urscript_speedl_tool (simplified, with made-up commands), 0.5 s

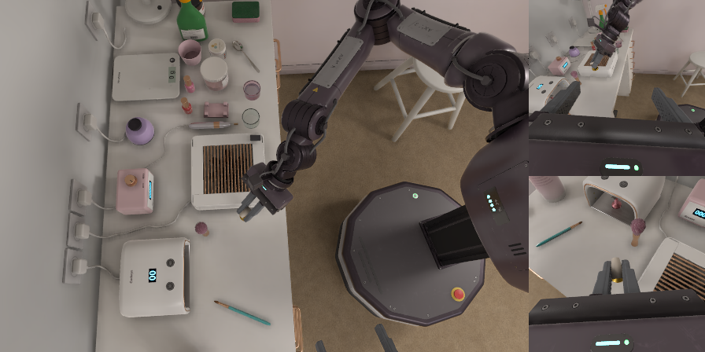R -47 939 189, -54 71 -45, -64 0 76, 15. L 156 780 -77, -28 37 88, 95 21 22, 110. Camera 1060, 0 96 29, 100 0 0

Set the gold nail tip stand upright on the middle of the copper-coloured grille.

right: speedl(in_tool([-0.062, 0.217, -0.042, -0.42, -0.01, 0.43]), a=5)
right: rq_move(233)
left: speedl(in_tool([0.000, 0.000, 0.001, 0.00, 0.00, 0.00]), a=5)
left: rq_move(0)
